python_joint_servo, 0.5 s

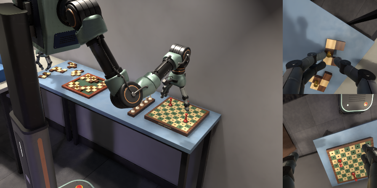R joints 6 31 106 33 -110 -81, 435 -369 236, 0 0 -100, 0 100 0, 126, tips 0 -75 146, 12 74 147, -12 74 147. L joints -16 57 54 72 -58 -84, 248 680 65, 0 -1 -100, -67 74 -1, 15, tips 0 17 146, 12 -16 146, -12 -15 147. Torso joints 906. Base. Camera -430 -1140 919, 57 66 -49, 77 -64 3
right.servo_j([0.112, 0.534, 1.855, 0.569, -1.926, -1.418])
right.gripper.move(0.126)
right.move_thumb(0.000, -0.075, 0.146)
right.move_index(0.012, 0.074, 0.147)
right.move_middle(-0.012, 0.074, 0.147)
left.servo_j([-0.280, 0.988, 0.940, 1.261, -1.008, -1.467])
left.gripper.move(0.015)
left.move_thumb(0.000, 0.017, 0.146)
left.move_index(0.012, -0.016, 0.146)
left.move_middle(-0.012, -0.015, 0.147)
torso.move(0.906)
base.move(0.000, 0.000, 0.000)

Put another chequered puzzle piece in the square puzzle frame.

left.servo_j([-0.260, 0.971, 0.918, 1.236, -1.003, -1.476])
left.gripper.move(0.016)
left.move_middle(-0.012, -0.016, 0.147)
